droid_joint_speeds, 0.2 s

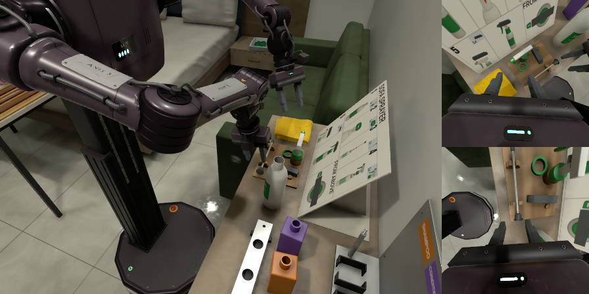R joints 71 -3 -103 79 -66 -25 75, 408 130 925, 17 13 -98, 98 5 18, 42. L joints 105 86 -128 114 -38 -2 -104, 462 325 1017, 40 -30 -87, -60 -80 0, 55. Torso joints 877. Base. Camera 590 -450 1522, -35 65 -67, 90 44 -4

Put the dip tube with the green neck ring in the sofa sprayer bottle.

[-0.05, 0.02, -0.05, -0.09, 0.11, 0.00, -0.11, 0.62, 0.00, 0.00, 0.00, 0.00, 0.00, 0.00, 0.00, 0.50, 0.000, 0.000, 0.000, 0.00]
